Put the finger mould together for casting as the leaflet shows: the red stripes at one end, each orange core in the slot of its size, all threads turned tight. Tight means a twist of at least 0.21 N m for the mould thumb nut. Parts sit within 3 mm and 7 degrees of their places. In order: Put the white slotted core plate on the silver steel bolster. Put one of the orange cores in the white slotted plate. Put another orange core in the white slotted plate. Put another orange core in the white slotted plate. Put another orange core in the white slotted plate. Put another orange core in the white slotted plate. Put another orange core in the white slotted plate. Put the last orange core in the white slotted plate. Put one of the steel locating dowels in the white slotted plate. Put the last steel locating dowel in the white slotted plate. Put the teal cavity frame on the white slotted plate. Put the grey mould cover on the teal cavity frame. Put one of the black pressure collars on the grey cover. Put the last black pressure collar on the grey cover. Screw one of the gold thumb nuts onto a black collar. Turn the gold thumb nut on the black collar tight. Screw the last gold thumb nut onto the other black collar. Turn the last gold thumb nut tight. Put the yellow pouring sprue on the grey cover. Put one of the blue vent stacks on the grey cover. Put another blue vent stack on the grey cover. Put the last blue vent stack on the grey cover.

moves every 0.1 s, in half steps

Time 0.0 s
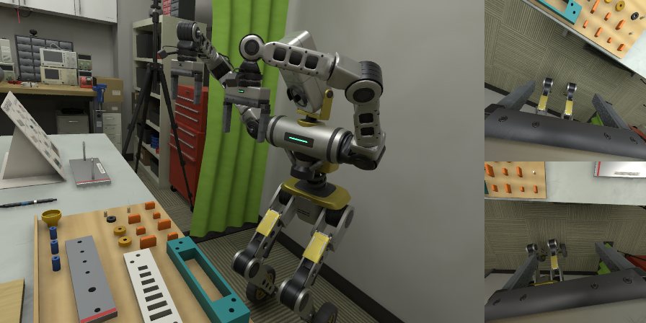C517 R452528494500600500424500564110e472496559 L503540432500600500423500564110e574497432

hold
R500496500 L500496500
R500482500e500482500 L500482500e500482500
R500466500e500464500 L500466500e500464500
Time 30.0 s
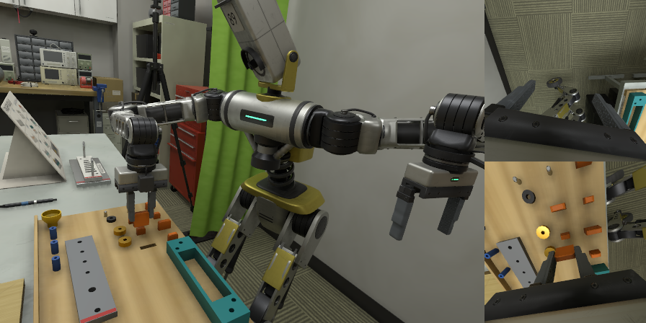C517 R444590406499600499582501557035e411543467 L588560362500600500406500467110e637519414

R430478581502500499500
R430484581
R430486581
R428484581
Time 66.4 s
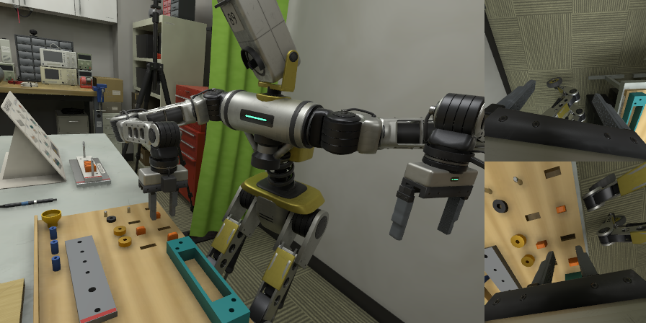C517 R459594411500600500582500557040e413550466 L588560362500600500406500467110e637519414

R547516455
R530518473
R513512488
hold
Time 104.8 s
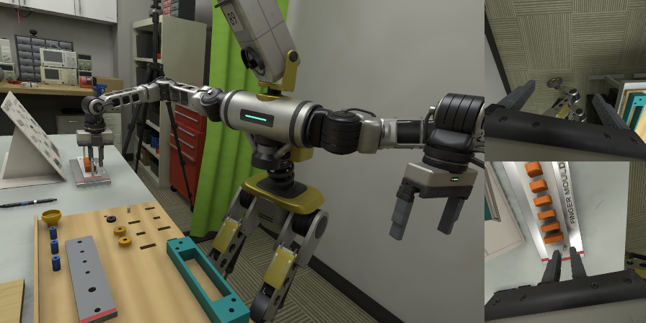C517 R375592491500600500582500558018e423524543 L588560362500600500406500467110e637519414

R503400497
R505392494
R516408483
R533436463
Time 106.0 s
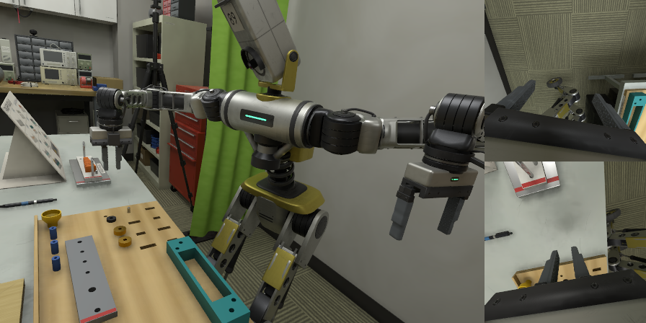C517 R406584457499600501582500557024e414533530 L588560362500600500406500467110e637519414

R571542423e472538431
R570542424
R564540427
R562540432
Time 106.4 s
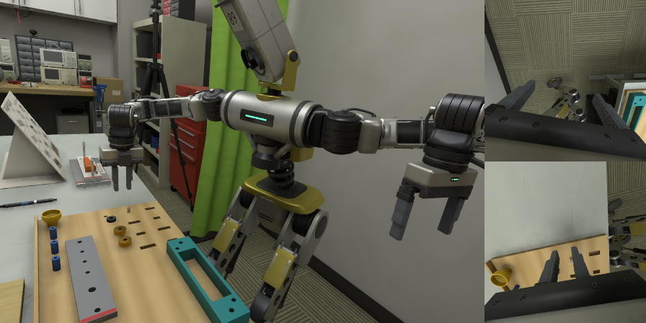C517 R420593441499600501582500558024e408542513 L588560362500600500406500467110e637519414

R551536446
R535532463
R519522480
R508510491
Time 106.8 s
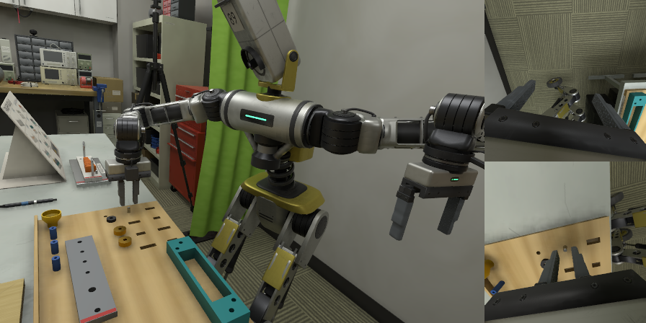C517 R427598434499600501582500557024e408549503 L588560362500600500406500467110e637519414

hold
hold
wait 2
R498510501498500499500
R498520501
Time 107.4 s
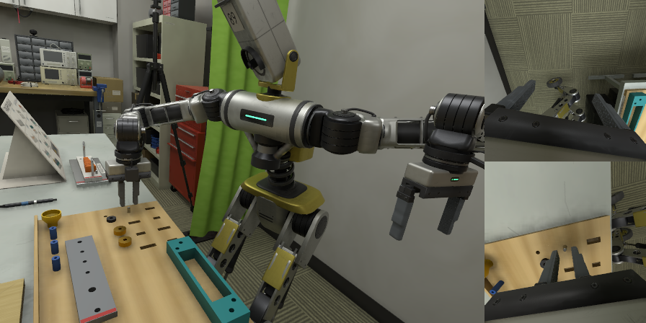C517 R427599434500600500582500558024e408549503 L588560362500600500406500467110e637519414

R499524502
R500520500
R500514500
R500508500
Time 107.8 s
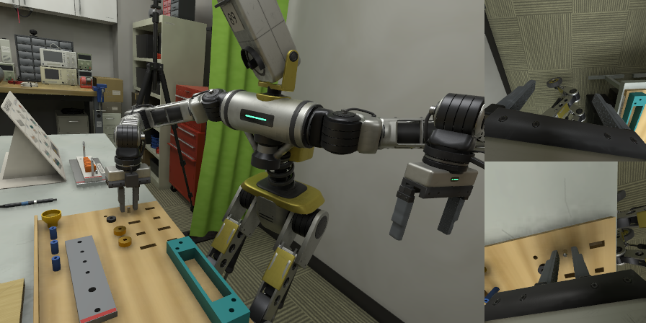C517 R426603434500600499582500557024e408550504 L588560362500600500406500467110e637519414

hold
hold
R499500498500500500476
hold
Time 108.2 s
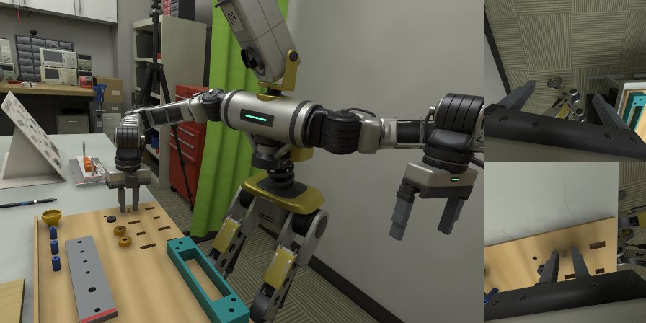C517 R426604434500600499582500557018e408550504 L588560362500600500406500467110e637519414

R500500500
hold
hold
hold
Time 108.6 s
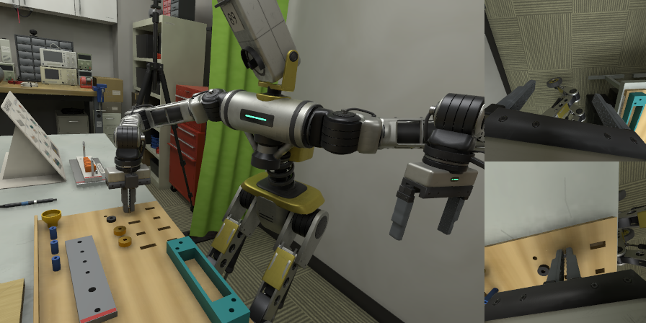C517 R426604434500600499582500558006e408550504 L588560362500600500406500467110e637519414

R500482500
R497462503
R487440512
R473430529
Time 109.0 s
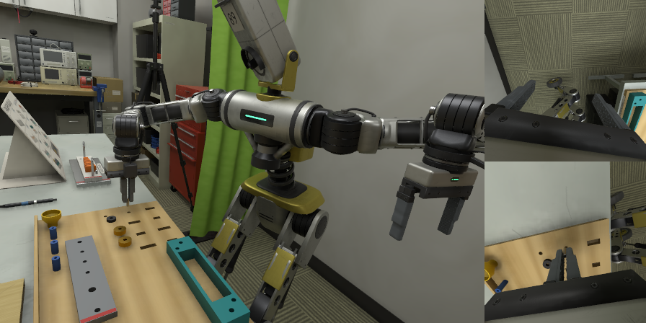C517 R424594436500600499582501557006e408548505 L588560362500600500406500467110e637519414

R454436549
R440450565
R430466574
R427476577
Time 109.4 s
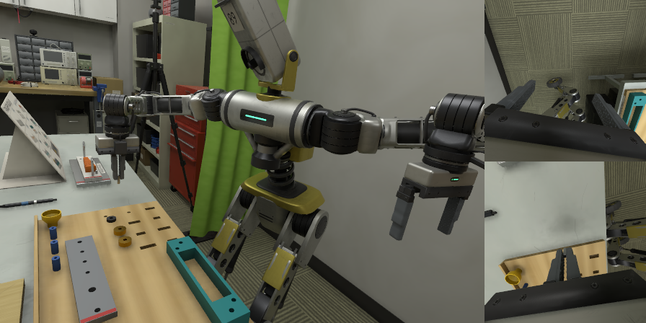C517 R411585450500600499582500558006e410539520 L588560362500600500406500467110e637519414

R427482577
R425484578
R425484580
R425484580
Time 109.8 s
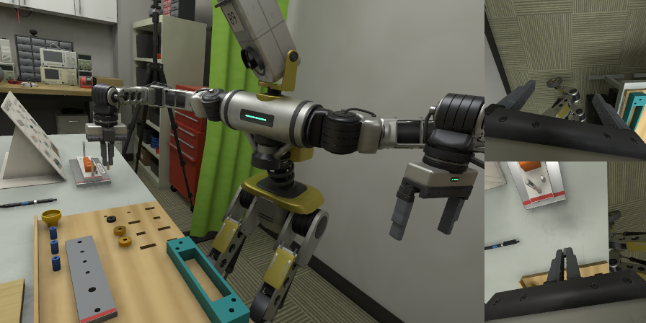C517 R396581467500600499582500558006e416530534 L588560362500600500406500467110e637519414

R425484578
R425484578
R425484580
R427484579
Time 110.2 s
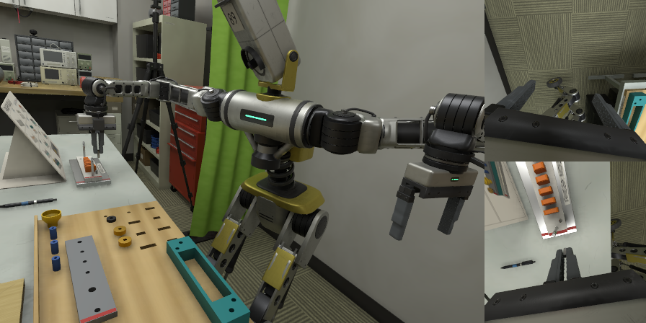C517 R380578484501600499582500557006e422525542 L588560362500600500406500467110e637519414

R427484577
R427484577
R425484580
R425484580
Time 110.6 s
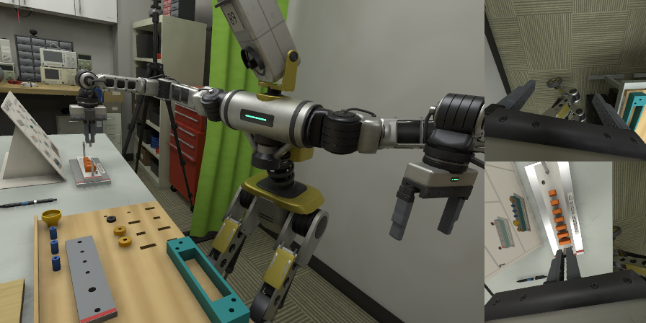C517 R364574501501600499582500557006e423524543 L588560362500600500406500467110e637519414

R425486578
R426490576
R429504572
R436524566
